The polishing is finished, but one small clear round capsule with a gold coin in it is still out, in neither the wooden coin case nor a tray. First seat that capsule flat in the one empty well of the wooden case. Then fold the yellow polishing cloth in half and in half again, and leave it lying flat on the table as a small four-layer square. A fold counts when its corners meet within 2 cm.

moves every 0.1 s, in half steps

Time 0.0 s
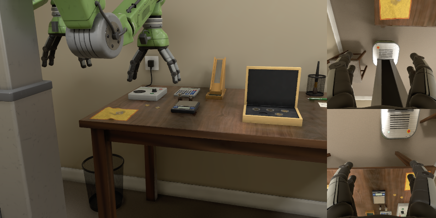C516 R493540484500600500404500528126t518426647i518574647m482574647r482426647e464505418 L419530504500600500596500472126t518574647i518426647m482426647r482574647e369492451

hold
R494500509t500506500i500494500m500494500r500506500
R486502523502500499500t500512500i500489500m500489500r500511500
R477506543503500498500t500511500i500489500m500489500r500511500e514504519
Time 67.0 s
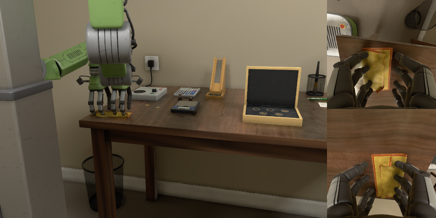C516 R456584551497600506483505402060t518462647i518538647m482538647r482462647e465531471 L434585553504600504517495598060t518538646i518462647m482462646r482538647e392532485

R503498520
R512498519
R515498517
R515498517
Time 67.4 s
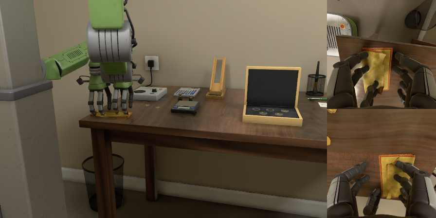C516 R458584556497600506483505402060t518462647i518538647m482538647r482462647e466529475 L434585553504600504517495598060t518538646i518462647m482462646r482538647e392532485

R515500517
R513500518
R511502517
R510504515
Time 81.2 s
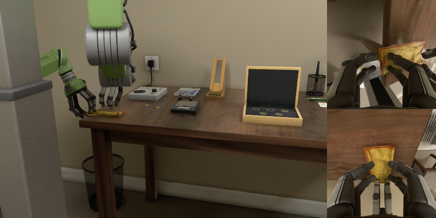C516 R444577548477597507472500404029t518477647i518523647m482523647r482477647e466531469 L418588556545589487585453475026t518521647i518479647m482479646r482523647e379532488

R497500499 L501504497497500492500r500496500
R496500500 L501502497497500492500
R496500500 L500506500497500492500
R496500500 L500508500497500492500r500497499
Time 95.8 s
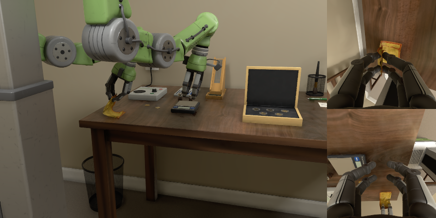C516 R525563530480598505472500404023t518480647i518520647m482520647r482480646e494518465 L450570547458590512586544474000t518508648i518493649m482493648r482508648e416519491

hold
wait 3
L496498498
hold
hold
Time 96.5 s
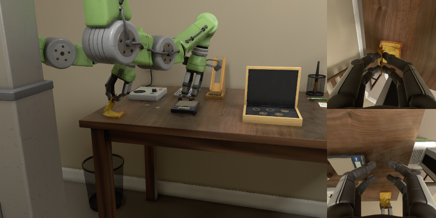C516 R525564530480598505472500404023t518480647i518520647m482520647r482480646e494518465 L449570547458590512586543474000t518508648i518493649m482492648r482508647e416520491

hold
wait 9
L505504497505500511500
L515510493508500524500
L521514492508502528500
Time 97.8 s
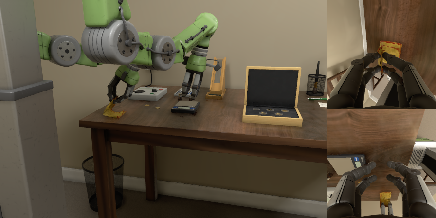C516 R525564530480598505472500404023t518480647i518520647m482520647r482480646e494518465 L451571547450586514582552476000t518508648i518493649m482492648r482508647e420518491

L521516492509500530500
L517518494511500529500
L513516494508502524500m500512495
L506508494504502514500t500496497i500508495m500506496r500495497
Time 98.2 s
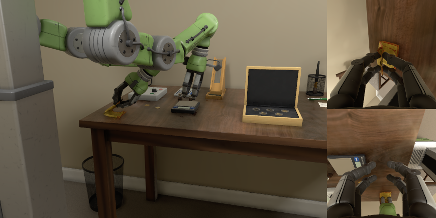C516 R525564530480598505472500404023t518480647i518520647m482520647r482480646e494518465 L455575546432571520568571479000t518508648i518493649m482492648r482508647e433512493

L500500496502500503500t500506498i500496497m500495498r500505498
Lt500512499i500487498m500487499r500512499
Lt500513500i500485499m500486500r500514500
Li500488501r500510501
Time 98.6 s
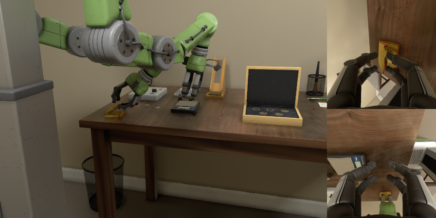C516 R525564530480598505472500404023t518480647i518520647m482520647r482480646e494518465 L455575546432570520568571480022t518520647i518482646m482481646r482519646e434511494

Lt500503500i500495500m500495500
Lm500499500
L499498498501500497500
L502500496495500484500
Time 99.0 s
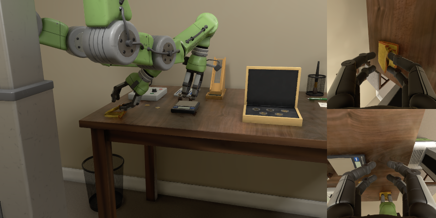C516 R525564530480598505472500404023t518480647i518520647m482520647r482480646e494518465 L456575546434572520569569479026t518521647i518479646m482479646r482521647e434512493

L507502496490500469500
L508504495489500460500
L510506494489500460500
L508510495487500461500
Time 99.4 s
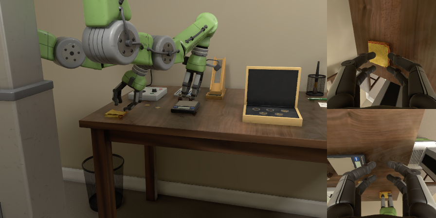C516 R525564530480598505472500404023t518480647i518520647m482520647r482480646e494518465 L459577544457590513586545474026t518521647i518479646m482479646r482521647e424520491

L510514496488500462500
L507518496488500462500
L502518496487500461500
L499516498489500460500
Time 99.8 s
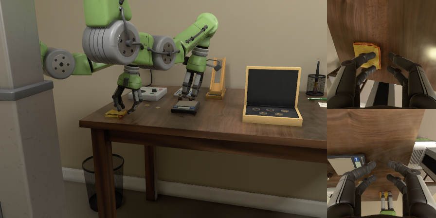C516 R525564530480598505472500404023t518480647i518520647m482520647r482480646e494518465 L462582544485599504595515471026t518521647i518479646m482479646r482521647e414528491

L497514499490498461500
L497514499492498476500
L497514499496500490500
L499508498
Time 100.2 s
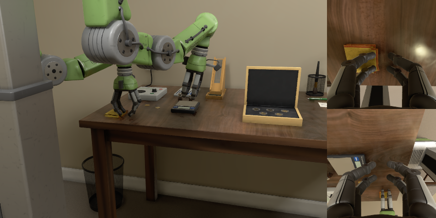C516 R525564530480598505472500404023t518480647i518520647m482520647r482480646e494518465 L462585544500600500596500472026t518521647i518479646m482479646r482521647e407533490

L497500499
L497488499
L496474498
L493462500
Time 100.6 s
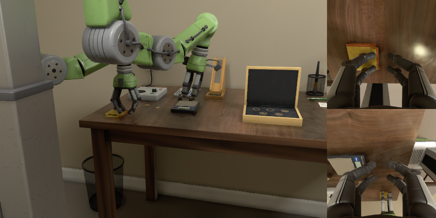C516 R525564530480598505472500404023t518480647i518520647m482520647r482480646e494518465 L462581544500600500596500472026t518521647i518479646m482479646r482521647e407532490

L487456501
L483454503
L483458503
L489474502
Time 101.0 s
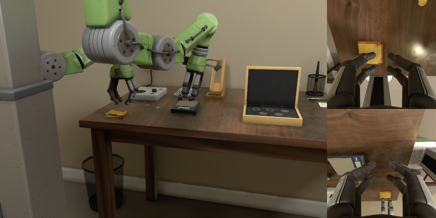C516 R525564530480598505472500404023t518480647i518520647m482520647r482480646e494518465 L459572545501600501596500472026t518521647i518479646m482479646r482521647e407530490

hold
L497498499
hold
hold
L506510499498500501500
